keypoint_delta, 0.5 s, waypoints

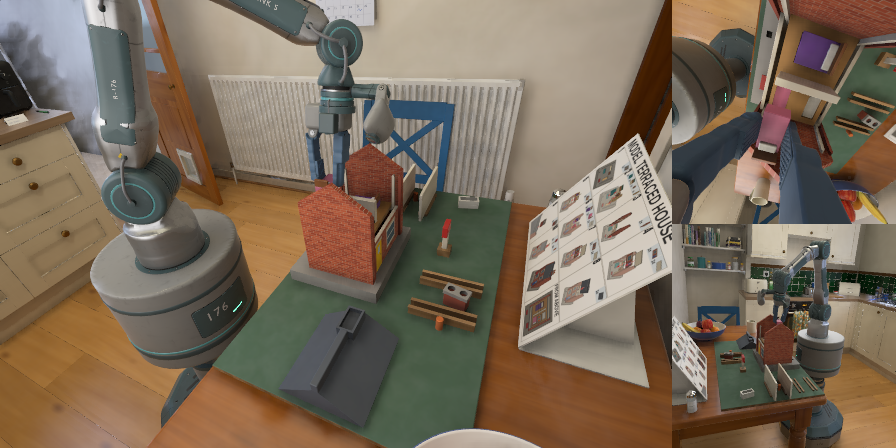R -33 341 641, -11 97 -21, 90 1 -44, 29. Base. Camera 1341, -5 57 82, 100 9 0

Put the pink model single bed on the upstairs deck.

R500581499508501498493500506
